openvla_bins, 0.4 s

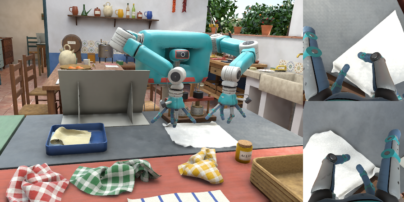R 96 99 1139, -5 96 27, -11 -28 95, 25, tips 0 -20 122, 93 0 111, 0 19 122, -94 0 111. L 345 85 1202, -3 96 27, 25 27 -93, 32, tips 0 23 123, 97 0 108, 0 -23 123, -96 0 108. Base. Camera 452, 4 -96 -26

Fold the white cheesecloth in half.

139 142 106 125 174 141 60 128 126 129 128 128 128 128 131 129 128 128 127 128 128 128 128 128 128 66 128 128 128 128 128 128 128 128 128 128 128 128 128 128 128
